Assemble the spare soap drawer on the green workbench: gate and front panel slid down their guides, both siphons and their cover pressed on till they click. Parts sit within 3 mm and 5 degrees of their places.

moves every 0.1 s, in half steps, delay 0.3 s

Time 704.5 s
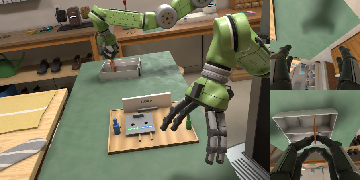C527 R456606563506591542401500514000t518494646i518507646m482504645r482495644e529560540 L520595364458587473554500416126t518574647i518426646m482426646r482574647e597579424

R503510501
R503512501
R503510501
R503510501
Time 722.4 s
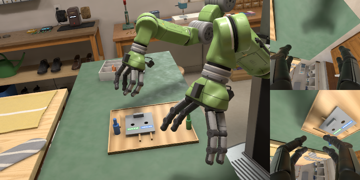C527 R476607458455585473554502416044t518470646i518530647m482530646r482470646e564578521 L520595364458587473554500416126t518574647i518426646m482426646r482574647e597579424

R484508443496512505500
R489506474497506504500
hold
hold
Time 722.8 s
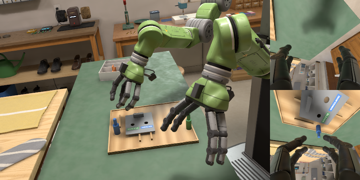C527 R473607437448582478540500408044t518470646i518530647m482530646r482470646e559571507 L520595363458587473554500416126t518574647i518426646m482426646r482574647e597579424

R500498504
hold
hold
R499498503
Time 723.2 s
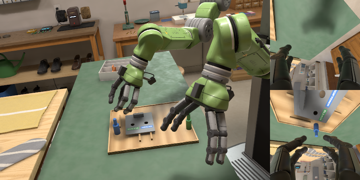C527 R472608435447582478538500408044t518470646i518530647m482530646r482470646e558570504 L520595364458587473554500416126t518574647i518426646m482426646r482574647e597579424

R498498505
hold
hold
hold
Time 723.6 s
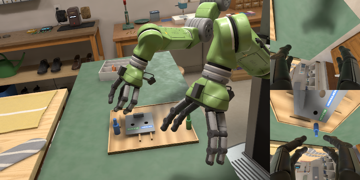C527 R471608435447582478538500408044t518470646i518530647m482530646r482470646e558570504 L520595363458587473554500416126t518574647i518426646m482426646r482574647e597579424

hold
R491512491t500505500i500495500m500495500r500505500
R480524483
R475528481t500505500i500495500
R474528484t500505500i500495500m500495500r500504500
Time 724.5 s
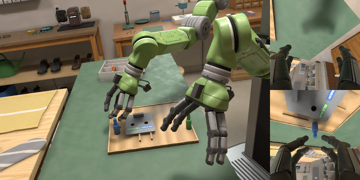C527 R467613431447582478538500408034t518475646i518526647m482525646r482474646e554566500 L520595364458587473554500416126t518574647i518426646m482426646r482574647e597579424

Rt500504500i500495500r500504500
Rt500504500i500495500m500495500r500504500
Rt500504500i500495500m500495500r500504500
Rt500504500i500495500m500495500r500504500
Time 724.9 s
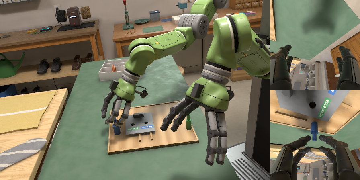C527 R463617430447582478538500408021t518482646i518519647m482519646r482479646e551564499 L520595364458587473554500416126t518574647i518426646m482426646r482574647e597579424

Rt500504500i500495500m500495500r500504500
Rt500502500i500495500m500495500r500504500
Rt500499500i500500499m500495500r500504500
Ri500500499m500495500r500504500
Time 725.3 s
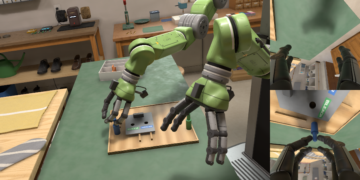C527 R463617430447582478538500408010t518487646i518514647m482514646r482484646e551564499 L520595364458587473554500416126t518574647i518426646m482426646r482574647e597579424

Rm500495500r500504500
Rm500496500r500504500
Rr500505500
Rr500505500
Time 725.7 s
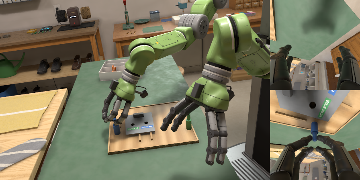C527 R463617430447582478538500408010t518486647i518513647m482508647r482488646e551564499 L520595364458587473554500416126t518574647i518426646m482426646r482574647e597579424

Rt500502499i500499499m500498499r500502499
Rt500517492i500476488m500475486r500523487
Rt500532481i500458471m500458466r500541468
Rt500534477i500454464m500454458r500545461
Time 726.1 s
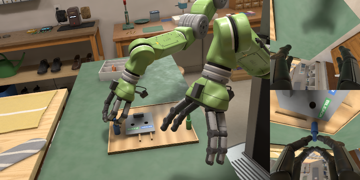C527 R463617430447582478538500408011t518486647i518513647m482506647r482492647e551564499 L520595364458587473554500416126t518574647i518426646m482426646r482574647e597579424

R504498503t500534477i500455464m500455458r500545461
Rt501533477i500454463m500454458r500545460
Rt501530478i500459464m500453454r500547456
R502496504t500531476i500458462m500452451r500548454
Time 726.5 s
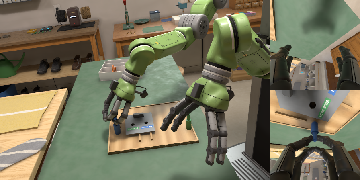C527 R463617430447582478538500408004t518490645i518510645m482503646r482494645e551564499 L520595364458587473554500416126t518574647i518426646m482426646r482574647e597579424

Rt500497503i500503504m500501501r500502501
hold
Rt500498503i500502503m500501501
Rt500502501i500498501
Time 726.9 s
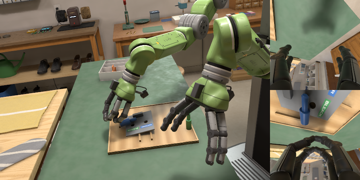C527 R464617430447582478538500408000t519495643i518504642m482503645r482494645e552565499 L520595364458587473554500416126t518574647i518426646m482426646r482574647e597579424

Rt500504500
Rt500513493i500481490m500478488r500522488
Rt500524485i500466477m500464475r500537475
R505492513502496499500t500520488i500471481m500469479r500532480 L497498511499502498500t500496500i500505500m500504500r500496500
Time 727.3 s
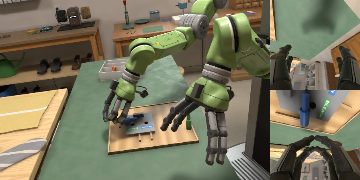C527 R464617430447582478538500408000t518492647i518507646m482506648r482493647e552565499 L520595364458587473554500416126t518574647i518426646m482426646r482574647e597579424

R509474545504484495500t500505495i500487491m500486490r500515490 L480498540501504493500t500490500i500510500m500510500r500490500
R515456578508470494500t500485500i500512499m500512498r500488499 L461496569503508487500t500489500i500512500m500512500r500488500
R518444601510460493500t500474501i500527501m500527500r500473500 L446496593504512482500t500490500i500512500m500512500r500489500
R520438613509456491500t500476502i500528503m500526502r500473502 L438496604505514479500t500493500i500512500m500512500r500489500
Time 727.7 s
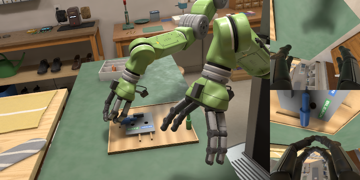C527 R464617430447582478539500408000t518495645i518505646m482505647r482495646e552565500 L520595364458587473553499415126t518573647i518428646m482427646r482573647e597579424

R520436613507454492500i500519502m500519502 L437496604505516479500t500494500i500512500m500512500r500489500
R521436611507452492500r500492500 L437498604508516480500t500495500i500512500m500512500r500489500
R523436610507452492500t500499500i500502500m500502500r500498500 L438498604508516480500t500494500i500512500m500512500r500489500
R522434612506452495500 L438498604508516480500t500493500i500512500m500512500r500489500
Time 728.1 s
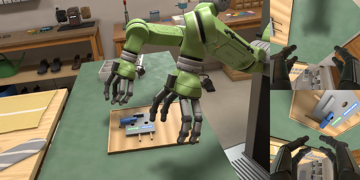C527 R468606449458586470562503421036t518473646i518524646m482525646r482476646e555571513 L509595381467592478547496412101t518560647i518443647m482442647r482559647e588576428

R521436611504452494500t500501500r500501500 L440498603509516482500t500492500i500510500m500511500r500489500
R522436612502452495500i500499500m500499500 L439498605509516482500t500491500i500505500m500505500r500495500
R522436612500452496500t500501500r500501500 L439498605509516482500t500491500i500504500m500504500r500495500
R522436612498452496500 L438498604510516484500t500491500i500502500r500496500
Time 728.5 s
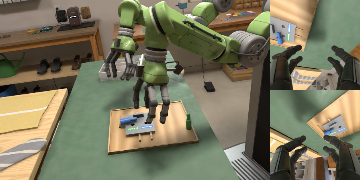C527 R473593472473588462585503447047t518468646i518532647m482532647r482468647e554571524 L496595403480597486535494407079t518552647i518457647m482457647r482545647e575568433

R522436612496452497500 L443502599511516486500t500500499r500499500
R521438606495454498500 L450506586509514486500t500498499i500507499m500508499r500491499
R520444595495458498500 L465514563509510491500t500497500i500501500m500501500r500499500
R519454576496466497500 L479518538507506496500t500496500i500503500m500503500r500497500
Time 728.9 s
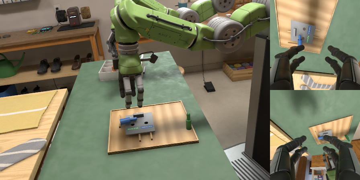C527 R477580495489589455598501479046t518469646i518531647m482531647r482469647e550563535 L483596426492600494524496403062t518541647i518463647m482463647r482538647e561556440

R514474540499482498500 L494514514t500496500i500497500m500497500r500503500
R507490510500494500500 Lr500502500
hold
L503498496i500499500
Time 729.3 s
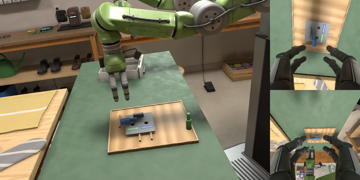C527 R481569515504587450600500508046t518469646i518531647m482531647r482469647e551544544 L474599440501600499516499401056t518538647i518466646m482466646r482534647e551544445

hold
hold
R504498500
R505498497 L505496497
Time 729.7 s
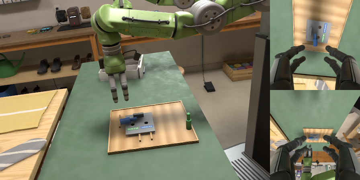C527 R482568516505586450599500511046t518469646i518531647m482531647r482469647e551542545 L474599441500600500515500401056t518536647i518464646m482464646r482536647e551544445

hold
hold
hold
hold
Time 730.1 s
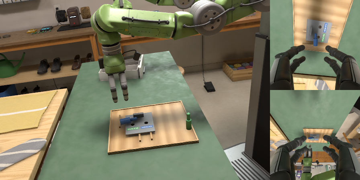C527 R482568516505586450599500511046t518469646i518531647m482531647r482469647e551542545 L474599441500600500515500401056t518536647i518464646m482464646r482536647e551545445

R504504500e497502499 L504504500e496502500
R504518500e497516499 L504518500e496516500
R504536498e496536500 L504536500e497530499
R502548499e496548500 L504548498e497538499
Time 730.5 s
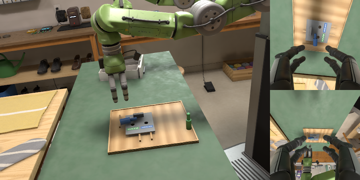C527 R482568516505587450599500511046t518469646i518531647m482531647r482469647e551542544 L474599440500600500515500401056t518536647i518464646m482464646r482536647e551545445

R502550499e496550500 L504550498e497540499
R502544499e496546500 L504544498e497540499
R504538498e496540500 L504538500e497538499
R504528500e496532500 L504528500e496534500
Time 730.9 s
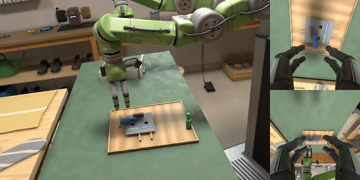C527 R482576516505586450599500511046t518469646i518531647m482531647r482469647e551548544 L474608441500600500515500401056t518536647i518464646m482464646r482536647e551551445

R504512500e496518500 Le496520500
L504500498
hold
hold
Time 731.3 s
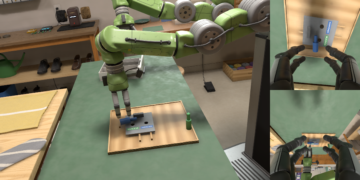C527 R482584516505586450599500511046t518469646i518531647m482531647r482469647e551557544 L474615441500600500516500401056t518536647i518464646m482464646r482536647e551560445

hold
L507518496499500498500t500497500i500503500m500503500r500497500
L509534495t500495500i500505500m500505500r500495500
L508542498501500497500t500495500r500495500
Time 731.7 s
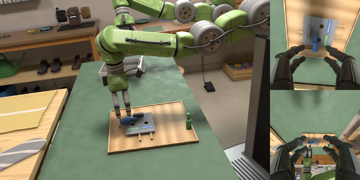C527 R482584516505587450599500511046t518469646i518531647m482531647r482469647e551557544 L474615441500600500515500401056t518536647i518464646m482464646r482536647e551561445

L506538499t500495500i500505500m500505500r500495500
L505536497t500495500i500505500m500505500r500495500
L505530497t500495500m500505500r500495500
L504516498t500495500i500505500m500505500r500495500
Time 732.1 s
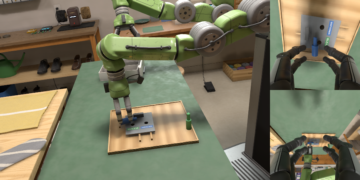C527 R482584516505587450599500511046t518469646i518531647m482531647r482469647e551557544 L475622440502600500515500401047t518531647i518468646m482468646r482532647e551561445

L504506500t500495500i500504500m500505500r500495500
Lt500495500i500504500m500505500r500495500
Lt500495500i500504500m500504500r500495500
Lt500495500i500504500m500505500r500495500
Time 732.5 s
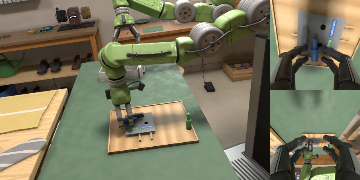C527 R482584516505587450599500511046t518469646i518531647m482531647r482469647e551557544 L475628440502600500515500401036t518525647i518474646m482474646r482526647e551562445

Lt500495500i500504500m500504500r500495500
Lt500495500i500504500m500504500r500495500
Lt500495500i500504500m500504500r500495500
Lt500495500i500504500m500505500r500494500
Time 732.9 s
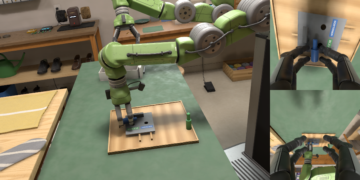C527 R482584516505586450599500511046t518469646i518531647m482531647r482469647e551557544 L475628440502600500516500401025t518519647i518478646m482479646r482520647e551562445

Lt500498499i500504499m500504499r500495498
Lt500494497i500511496m500510496r500489495
Lt500490495i500517493m500517493r500484492
Lt500489495m500517493r500484493
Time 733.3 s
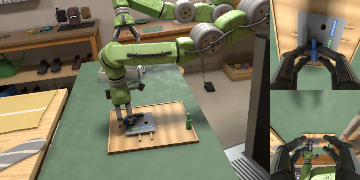C527 R482584516505587450599500511046t518469646i518531647m482531647r482469647e551557544 L475628440502600500516500401019t518515647i518480647m482481647r482517648e551562445

hold
hold
hold
Lt500494498i500510497m500511496r500489496
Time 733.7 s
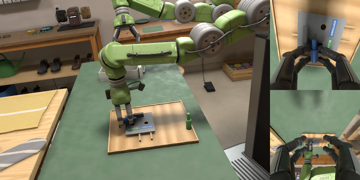C527 R482584516505586450599500511046t518469646i518531647m482531647r482469647e551557544 L475628440502600500516500401016t519514646i518482646m482483646r482516646e551562445

L506498499
hold
hold
hold
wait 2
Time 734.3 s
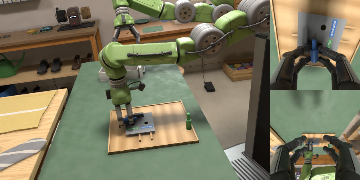C527 R482584516505587450599500511046t518469646i518531647m482531647r482469647e551557544 L475628440502600500516500401016t519514646i518482646m482483646r482516646e551563445

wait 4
R503496492 L508480503499514507500
R502496486 L512462510497530515500
R503494480 L519460519491548522500m500512495
R503492476 L524466526485562528500t500492497i500512496m500514495r500487495
R501490470 L526474529480572531500t500491496i500514495m500516494r500485494
R499490467 L525478527476572532500t500490496i500515495r500484494
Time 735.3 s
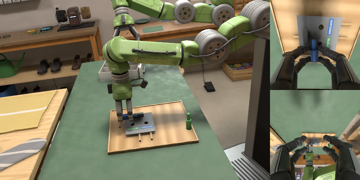C527 R481584515505587450599500511046t518469646i518531647m482531647r482469647e551558544 L476624441496600499505499400016t519514646i518482646m482483646r482516646e555569445

R500490462500500500500 L524480528474572532500
R501490459 L524482528473570530500
R504488460e492500484 L523482527471570531500
R506488459e496496484 L524484528467570533500
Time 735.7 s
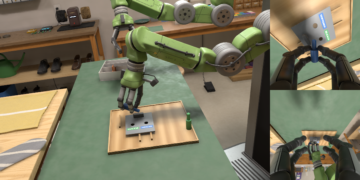C527 R481582508505587450599500511046t518469646i518531647m482531647r482469647e549558542 L480617447469595493455479413015t519514646i518482646m482483646r482516646e570583450

R510488459 L524484528462566531500
R513486460 L524484528456560532500
R517488458 L524484528451558532500
R518490461 L524488528447554532500
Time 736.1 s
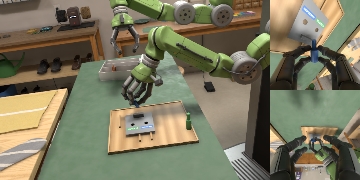C527 R481581501506587450599500511046t518469646i518531647m482531647r482469647e548558538 L483614453448585494430453446015t519514646i518482646m482483646r482516646e585594452

R523488466 L522488529442550532500
R528488467 L522486529440546531500
R531488468 L524486528436540528500
R532492470 L524486528431534528500
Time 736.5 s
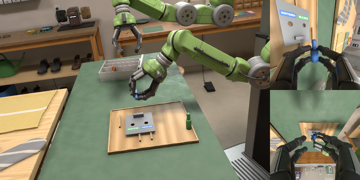C527 R485578491505587450599500511046t518469646i518531647m482531647r482469647e549559535 L487610460426567492433426506015t519514646i518482646m482483646r482516646e601601453

R529492474 L522486529430530529500
R528496476 L519488528429528528500
R525500478 L519488528427526529500
R522504477 L521488528425522529500
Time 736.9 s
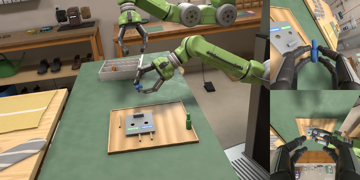C527 R491576485505587450599500510046t518469646i518531647m482531647r482469647e552560532 L491606465412545488457431558015t519514646i518482646m482483646r482516646e614605453

R515506481 L521488528425520529500
R511510486 L519490528429516528500
R506510490 L516490523440512524500
R504508494 L512492519453508517500
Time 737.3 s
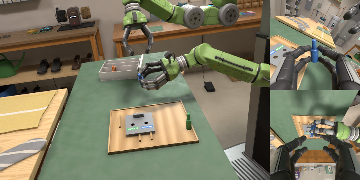C527 R495576480505587450599500511046t518469646i518531647m482531647r482469647e555562531 L495603471403520487480466592015t519514646i518482646m482483646r482516646e624607450

R503504496 L507498510473504509500
L504498503491500505500t499493497i501512496m501514495r501487495
Lt499495498i501509497m501511496r501489497
Li501509497m501511496
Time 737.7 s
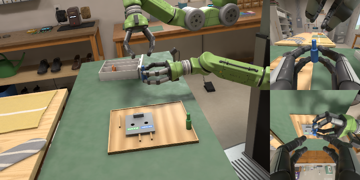C527 R496579478505587450599500511046t518469646i518531647m482531647r482469647e555564530 L498601476400501490490503599015t519514646i518482646m482483646r482516646e629608448

Lt500494498i501509497m501511496r501489496
Li501509497m501511496r501488496
L500500500
hold
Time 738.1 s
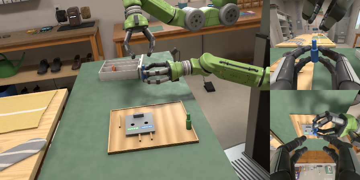C527 R496579478505587450599500511046t518469646i518531647m482531647r482469647e555564530 L498601476401500490490505599016t518514646i518482646m482483646r482517647e629608448

hold
hold
R505514493501502502500t500505500i500495500m500494500r500505500
R510528484
R511534481499502503500t500505500i500495500m500494500r500505500
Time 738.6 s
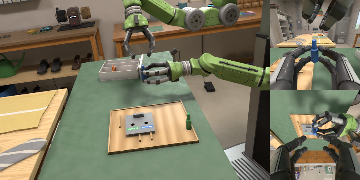C527 R496579478505587450599500511046t518469646i518531647m482531647r482469647e555564530 L497601476401500490490504599016t518515646i518482646m482483646r482516647e629608448

R507532483t500505500i500495500m500494500r500505500
R505530484t500505500i500495500m500494500r500505500
R503524485t500505500i500495500m500494500r500505500
R502514490t500505500i500495500m500494500r500505500
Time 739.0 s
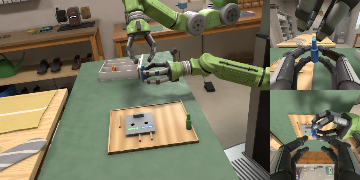C527 R497584475503587450600502509035t518474646i518526647m482525647r482474647e557569529 L498601476401500490490504599016t518515646i518482646m482483646r482516647e629608448

Rt500505500i500495500m500494500r500505500
Rt500505500i500495500m500494500r500505500
Rt500505500i500495500m500494500r500505500
Rt500505500i500495500m500494500r500505500
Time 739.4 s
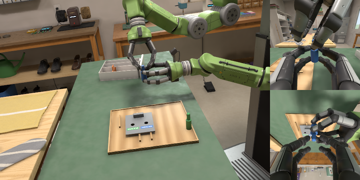C527 R497589472503587450600502509023t518481646i518520647m482518647r482480647e557573528 L497601476401500490490504599016t518515646i518482646m482483646r482516647e629608448

Rt500499500i500495500m500494500r500505500
Rt500499500i500495500m500494500r500505500
Ri500495500m500494500r500505500 L500498500
Ri500495500r500505500
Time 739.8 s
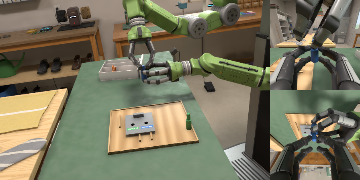C527 R497589472503587450600502509013t518486647i518514647m482511647r482485647e557573528 L498601476401500490490504599016t518514646i518482646m482483646r482516647e629608448

Ri500494500r500505500
Ri500499500r500506500
Rt500508497i500489495m500488494r500510495
Rt500516493i500479488m500478487r500520488
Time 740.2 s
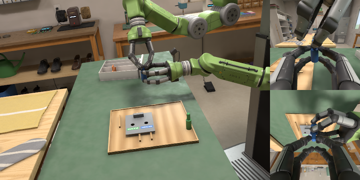C527 R497589472503587450600502509010t518484647i518510647m482506647r482491647e557573528 L497601476401500490490504599016t518514646i518482646m482483646r482516647e629608448

Rt500522489i500471482m500470480r500527482
Rt500521490i500472483
Ri500473484m500472482r500526484
Lt500495498i501507498m501508497r501491497
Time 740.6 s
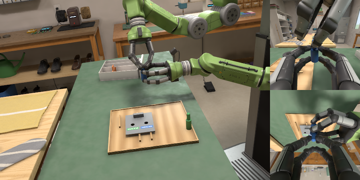C527 R497589472503587450600502509007t518485646i518508647m482504647r482493646e558573528 L497601476401500490490504599016t518515646i518482646m482483646r482516647e629608448

L504500500t500498499i500502499m500503499r500497499
Lt500501500i500499500m500499500r500501500
L507500501t500501500i500499500m500499500r500501500
L513498500t500502500i500499500m500498500r500502500
L529498499503500501500t500502500i500498500m500498500r500502500
L541498492511498499500t500507500i500494500m500495500r500506500
